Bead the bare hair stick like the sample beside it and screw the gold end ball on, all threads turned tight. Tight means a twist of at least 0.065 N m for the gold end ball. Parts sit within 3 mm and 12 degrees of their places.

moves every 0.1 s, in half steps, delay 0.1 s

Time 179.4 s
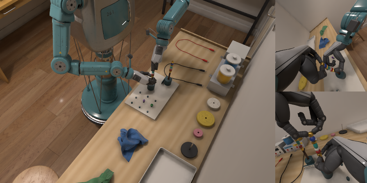C554 R537754462570550551559500419003t517532607i518556609m506543574e417724456 L537734461500600500521500598002t516466606i519443608m506455562e575673548

Ri501494499 Lt503488492
Rt501506498i501495497m500500499
Rt501511495i502492494m500500497
Rt502516492i503488491
Rm500500497
Rt502515492i503487491m500500497
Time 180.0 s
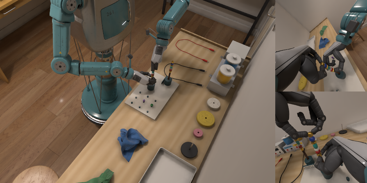C554 R537755462570550551559500419000t518534606i519554608m507543572e417724456 L537734461500600500521500598002t517466606i519443608m506455562e575673548

Rm500500497
Rm500500497
Ri503486491m500500497
hold
Rm500500497
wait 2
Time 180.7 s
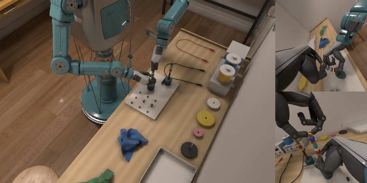C554 R537754462570550551559500419000t518534606i519554608m507544565e417724456 L537734461500600500521500598002t517466606i519443608m506455562e575673548

Rm500501498 L501508502502530499500
L501510502502558499500
L500508500500570500500
L497508499500570500500
L497508499501560502500
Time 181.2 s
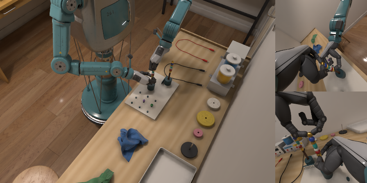C554 R537755462570550551559500419000t518534607i519554608m507544563e417724456 L537734461501600500561500579002t520466606i519443608m506455562e574671545

L498508501501548502500
L498506501500538500500
L498506501500532500500
L498506501500526500500
L499506503502522499500
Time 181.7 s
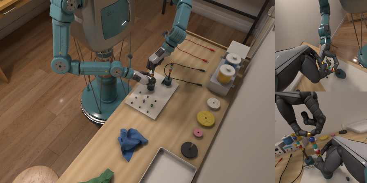C554 R537755462570550551559500419000t518534607i519554608m507544563e417724456 L536734461500600499584500555002t522466606i519443609m506455562e571675540

L499506503502516499500
L499506503500512500500
hold
hold
hold
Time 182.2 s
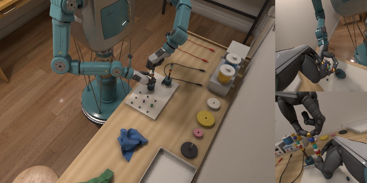C554 R537755462570550551559500419000t518534607i519554608m507544563e417724456 L536734461500600500588500547001t521466606i519444609m506455562e570676539

hold
Lt497488494
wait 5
Lt497489493i503515490
hold
hold
L500504500502486499500t498494497i501508496
L500502500502472499500t501500500i500501500
L501500502500468500500t500501500i500499500
L501498502500474500500t501502500i500498500e514486518
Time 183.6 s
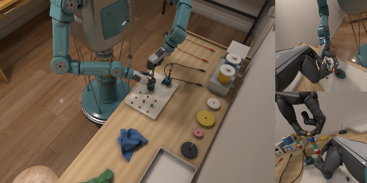C554 R537754462570550551559500419000t518534607i519554608m507544563e417724456 L536734461500600500580500560002t521467606i518443609m506455562e572675541

L500498500500486500500t500503501i500497500
L500494500t501504501i500497500
L500480500t499506501i499492499m500501504
L500468500t498504500i499494499m500501506
L500462500t497500499m500499507
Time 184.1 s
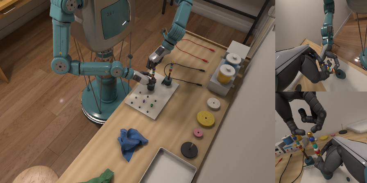C554 R538754462570550551559500419000t518534607i519554609m507544563e417724455 L536730461500600500576500565012t520473607i518436608m506456566e573672543

L500462500500498500500m500500506
L500470500m500500506
L500482500500500500500t499499500m500500502
L500492500m500500502
Lm500500502
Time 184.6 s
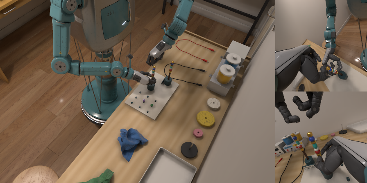C554 R538754462570550551559500419000t518534607i519554609m507544563e417724455 L536723461500600500576500565011t518471606i517435608m506456572e574668543

Lm500500502
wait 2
Lt500503504i500496506m500500504
Lt500513514i500484515m499495523
Lt501525518i502470517m498472544
Lt501534513i505467510m500448545
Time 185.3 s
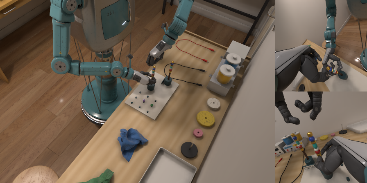C554 R538754462570550551559500419000t518534607i519554609m507544563e417724455 L536723461500600500576500565033t518483619i517418623m505452597e574668543

Lt498529504i505477502m501447528
Li505490499m502462509
Lt497507498i503497499m501481500
hold
hold
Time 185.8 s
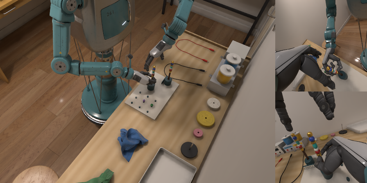C554 R538754462570550551559500419000t518534607i519554609m507544563e417724455 L536723461500600500576500565096t516511623i524395625m506396626e574668543

L500500500500486500500t500492501i500507501m500506500
L500500500500472500500t500486501i500513501m500512500
L500498500500466500500t500485501i500514501m500513500e510478515
L500500500500466500500t500488500i500511500m500512500
L500500500500466500500t500488500i500511500m500512500
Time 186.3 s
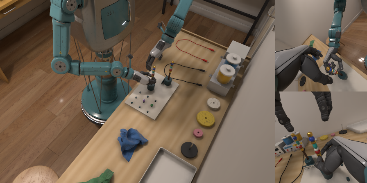C554 R538754462570550551559500419000t518534607i519554609m507544563e417724456 L536723461500600500559500581073t515496624i524410626m506408625e576665545

L500500500500464500500t500487500i500511500m500512500
L500500500500464500500t500487500i500511500m500512500
L500500500500466500500t500489500i500512500m500512500
L500500500500466500500t500491500i500512500m500512500
L500500500500464500500t500491500i500512500m500512500e502490499
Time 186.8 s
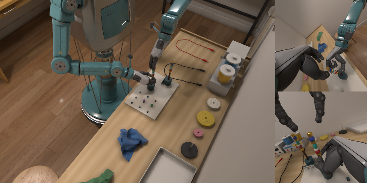C554 R538754462570550551559500419000t518534607i519554609m507544563e417724456 L536723461500600500531499595038t515479625i524427626m506426625e577662547

L500500500500464500500t500492500i500506500m500505500
L500500500500466500500t500497500i500504500m500505500
L499500498500466500500t500501500m500501500
L497500499500464500500t500496499i500504499m500503499
L500500500498464501500t500498500i500501500m500501500
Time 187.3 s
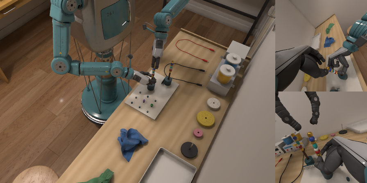C554 R538754462570550551559500419000t518534607i519554609m507544563e417724455 L536723461500600500499500600024t515474624i524435626m506434625e576663545

L500500500498466501500t500496499i500502499m500502499
L500500500500466500500t499500500i500498500m500500501
L498500501502466499500i500499500
L500500500500466500500
L500500500500464500500t500501500
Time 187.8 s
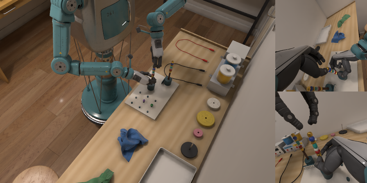C554 R537754462570550551559500419000t518534607i519554609m507544563e417724455 L536723461500600500468500595021t515471624i524435625m506434626e574666542

L500500500500464500500e485502476
L500500500500466500500
L500500500500466500500
L500502500502466499500
L499500498500466500500
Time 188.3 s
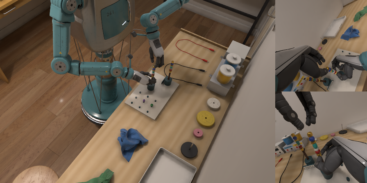C554 R538754462570550551559500419000t518534607i519554609m507544563e417724455 L536723461500600500442500582022t515472624i524435625m506434626e571667537

L499500498500468500500
L500500500500480500500
hold
hold
hold
L500510504
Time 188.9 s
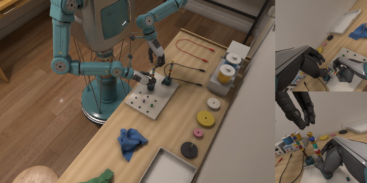C554 R538754462570550551559500419000t518534607i519554609m507544563e417724455 L536723461500600500428500570022t515472624i524435625m506434626e568669533

L502520508
L502526508e499508503
L501526506
L501522502
L500516500
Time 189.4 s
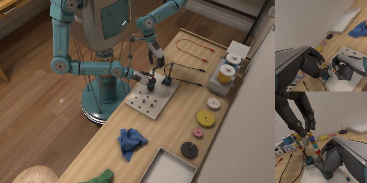C554 R538754462570550551559500419000t518534607i519554609m507544563e417724455 L536728462500600500428500570022t515472624i524435625m506434626e568670534

L500508500
hold
hold
Lt500498500i500502500m500504499
Lt500496500i500505500m500506499
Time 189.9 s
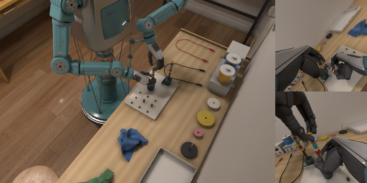C554 R538754462570550551559500419000t518534607i519554609m507544563e417724456 L536730462500600500428500570021t515472624i524435625m506435626e568672534

hold
Lt500496500i500505500m500505500
Lt500497500i500505500m500504500
Lt500497500i500505500m500504500
Lt500497500i500500499m500504500
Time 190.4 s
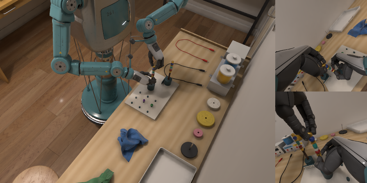C554 R537754462570550551559500419000t518534607i519554608m507544563e417724456 L536730462500600500428500570009t515466624i524442626m506443625e568672534

Lt500496500m500504500
Lt501500500i499502499m501500500
Lt501492497i499508498m500503498
Lt501484494i498512497m500507496
Lt501483494
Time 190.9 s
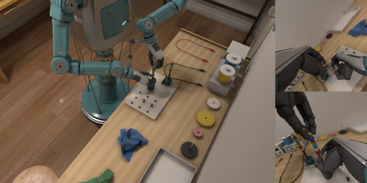C554 R537754462570550551559500419000t518534607i519554609m507544563e417724456 L536730462500600500428500570005t515464624i524443625m506445625e568672534

hold
Lm499506497
Lt502484494i497511496
Lt502483494m499507497
Li497512496
Lt502482493
Li497513495m500506497
Lt502481493i497514495
Lm500507497
L500500500500504500500t502479492
L500502500502534499500t502478491i496515494
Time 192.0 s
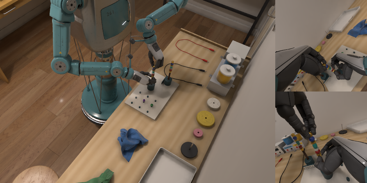C554 R538754462570550551559500419000t518534607i519554609m507544563e417724456 L536730462500600500428500570002t515463624i525444626m506448624e568672534

L502502499502564499500t503477490m499508496e532480540
L503502501500580500500i496516493
L501504502500580500500m500506497
L500502500498566501500i495517493m500503499e519480533
L502502499501548502500i495514494m500505497
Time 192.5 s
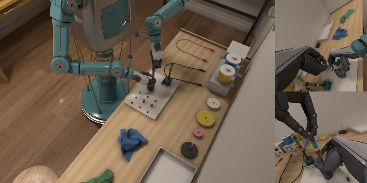C554 R538755462570550551559500419000t518534607i519554608m507544563e417724455 L537730462501600500479500598000t518460623i526444626m506452622e575666544

L502502499501536502500
L502502499500530500500
L500502500500526500500
L500502500500520500500t498481492i495517493m500503499
L500502500500514500500
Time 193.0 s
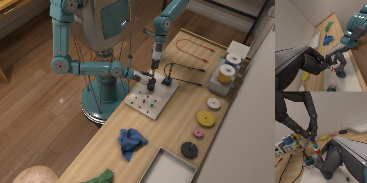C554 R537754462570550551559500419000t518534607i519554608m507544563e417724455 L537730462501600500509500600000t520459622i525442627m506453621e576663546

L500500500500510500500
L500502500501506502500
hold
hold
hold
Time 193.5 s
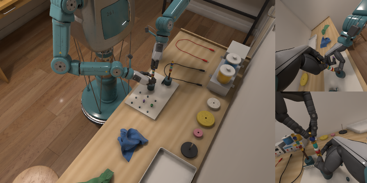C554 R537754462570550551559500419000t518534606i519555609m507544563e417724455 L537730462500600501516499599000t521458622i524441627m505454621e576663547

hold
Lt499490496i498509497m500501499
Lt500501500i500501500m500501500
Li500499500m500499500
Lt499501500i500499500m500498500
Lt499501500i499498500m500496501
Lt499502500i499497500m500495501
Lt497511501i500492499m500484503
L500500500t495513501i500493498m501480504
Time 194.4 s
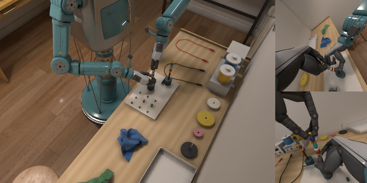C554 R537754462570550551559500419000t518534606i519555609m507544563e417724455 L537730462500600501516499599001t521461623i524437627m505453621e576663547

Lt496509501i500496498m501477504
Li500501499m501488502
L500496500t498500500m500498501
L500488500m500504500
L502476499i500501500m500504500e503480501
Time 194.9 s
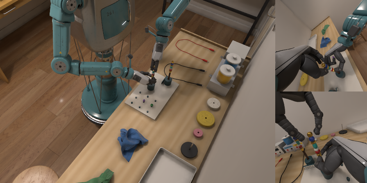C554 R538754462570550551559500419000t518534607i519554609m507544563e417724456 L537730462500600501516499599026t516472624i524433625m506430625e576663547

L500466500e503472501
L500464500
L500466500i500501500
L500476500
hold
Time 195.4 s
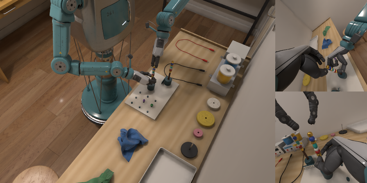C554 R538754462570550551559500419000t518534607i519554609m507544563e417724455 L537722462500600500516500599023t515472624i524434625m506434625e577656547

L500498500
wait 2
Lt500501501i500498501m500501500
Lt500509502i499488502m499507496
Lt500523502i496475502m499518478
Lt500533500i493466499m499521461
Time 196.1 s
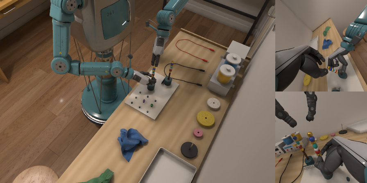C554 R538754462570550551559500419000t518534607i519554609m507544563e417724455 L537721462500600501516499599028t515477625i524428627m506438623e577656547

Lt500532497i494473497m499514460
Li495483496m500504474
Lm501501487
Li498496499m501500493
hold
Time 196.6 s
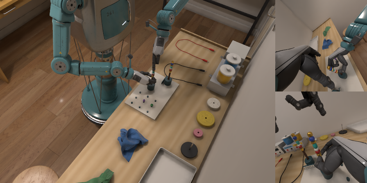C554 R538754462570550551559500419000t518534607i519554609m507544563e417724455 L537721462500600501516499599071t515512623i517395624m505456577e577656547

hold
L500498500496494502500t500490501i499505501
L501496502492486506500t500484502i499511502
L502496504489480510500t500485499i499515501
L503500505490478512500t500488493i500514494
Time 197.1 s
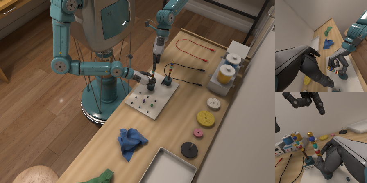C554 R538754462570550551559500419000t518534607i519554609m507544563e417724455 L537720462497600497509504600057t515501625i515402625m506456574e578659550

L501500506489474513500t500489486i500512490
L501504506487472514500t501489484i501512483
L501504506487470514500t501490488i501511487
L502506508487470514500t501488494i501510493
L499506507487470514500t501490498i501510498
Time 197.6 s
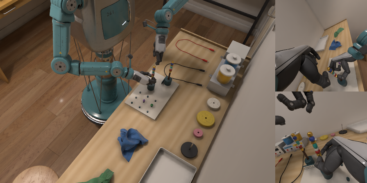C554 R538754462570550551559500419000t518534607i519554609m507544563e417724455 L537721463488598484483514598028t516483608i516424608m506456574e579668556

L501506506487470514500t501495499i501505500e497540520
L500504504485470515500t501494500i501505500
L500504504485470515500t499503500i500501500
L501506506485470515500t499501499i500504498m500500498
L501506506487470514500t500500499i500502500m500500501
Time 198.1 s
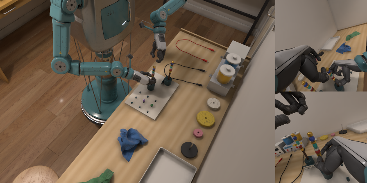C554 R538754462570550551559500419000t518534607i519554609m507544563e417724455 L537722464482593467455522587017t517476607i517432608m506456574e578680562

L498506505487470514500t501497500m500500501
L497506504485470515500t501496501e485540506
L498506505485470515500t500498500i500503499m500500499
L498506505487470514500t500495498i501507497m500500497
L498506505487470514500t500500499i500501500m500500501
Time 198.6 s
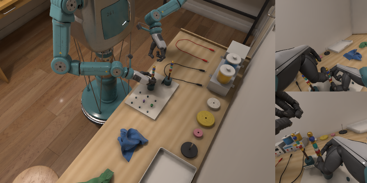C554 R538754462570550551559500419000t518534607i519554609m507544563e417724455 L537723465481585450430524568012t517473606i517435607m506456574e573691564

L500506504487470514500t500500501i499498501m500500501
L499506503487470514500t500501501i499496502
L497508504487470514500
L497508504485470515500e472534494
L497506504485470515500
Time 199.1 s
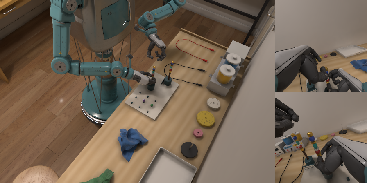C554 R538754462570550551559500419000t518534607i519554609m507544563e417724455 L536724466487576436412521543012t517472606i517434608m506457574e566702563

L497508504487470514500
L499508503487470514500
L498508501487470514500
L496508502487470514500
L496508502487470514500e466526486
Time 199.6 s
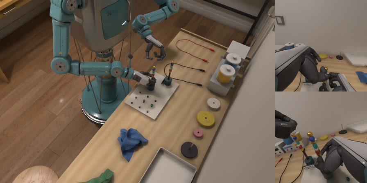C554 R538754462570550551559500419000t518534607i519554609m507544563e417724455 L536726466497565424402512515012t517472606i517434608m506457574e557711561

L498508501486470512500
L497510499488472511500
L499514498489476510500
L501518493493484508500
L501522488
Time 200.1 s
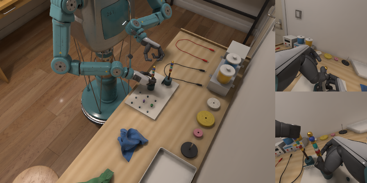C554 R538754462570550551559500419000t518534607i519554609m507544563e417724456 L536728466509557419400502491012t517472606i517434608m506457574e550716559

L500516491498498501500
hold
hold
hold
L502506495
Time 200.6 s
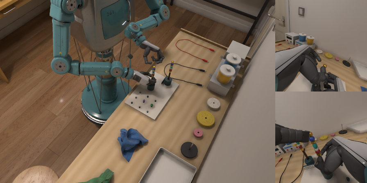C554 R538754462570550551559500419000t518534607i519554609m507544563e417724456 L536731464510556418401500488012t517472606i517434608m506457574e547717558

L502512487
L503514485
L503510485e502496490
L503508489
L501504493
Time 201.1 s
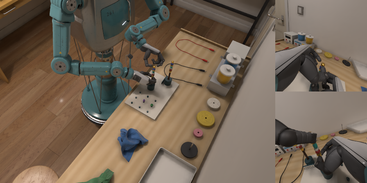C554 R538754462570550551559500419000t518534607i519554609m507544563e417724456 L537733461510556418401501488012t517472606i517434608m506457574e547717556

hold
L499500498
Lt500497500i500503500
Lt501495500i501505500
Li501505500
Li501506500
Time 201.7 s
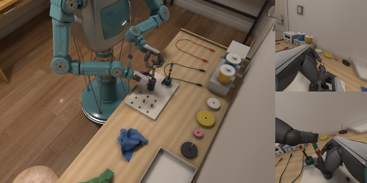C554 R538754462570550551559500419000t518534607i519554609m507544563e417724455 L537734460510556418401500488006t518468606i518438608m506457574e547717556

Lt500502500i501506500
Lt500504500i501506500
Li500506500
Lt500498499i500503498
Lt501491497i501506495m500500497
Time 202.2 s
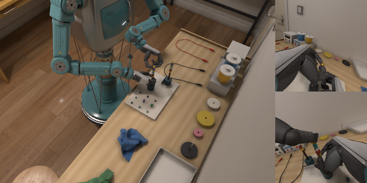C554 R537754462570550551559500419000t518534607i519554609m507544563e417724455 L537734460510556418401500488005t518471606i519445609m506457574e547717556

Lt501486494i502510492
Lt501487494i502511493m500500497
Lt501486493i503514492m500500497
L500500500m500500497
Lm500500497
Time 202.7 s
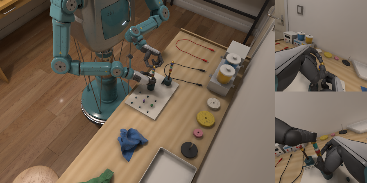C554 R538754462570550551559500419000t518534607i519554609m507544563e417724455 L537734460510556418401500488001t518467606i520444608m506456570e547717556

Li503515491m500500497
hold
Lm500500497
hold
Lm500500497
hold
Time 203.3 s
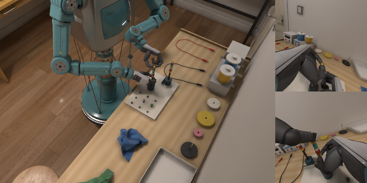C554 R538754462570550551559500419000t518534607i519554609m507544563e417724455 L537734460510556418401500488001t518466607i518444609m506456565e547717556

L500502500500508500500
L502502499500516500500m500499499
L502502499500526500500
L504502498500532500500
L504502498501538502500e550470535
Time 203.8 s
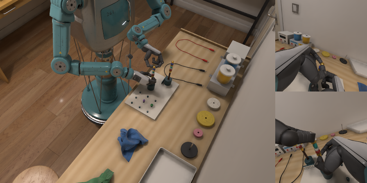C554 R537754462570550551559500419000t518534607i519554609m507544563e417724455 L537734460499556417400501501002t518467607i519444608m506456563e553715561

L502502499501538502500
L502502499500538500500
L502502499500540500500i502512492
L502502499500540500500t500486491i503513492e545458526
R501500502 L502500499500538500500
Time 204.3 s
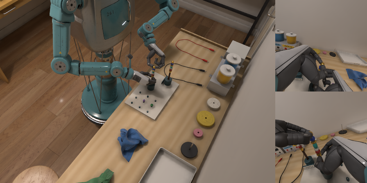C554 R537755462570550551559500419000t519534607i519554608m507544563e417724455 L536734460471556423406500535002t520467607i520444608m506455563e564706569

L502500499500534500500i501514491
L501502497500532500500i502513492
L501502497500526500500t500487492i503512493
L502500499500518500500t500489493i502511494
L500500500500510500500t499487492i502513493
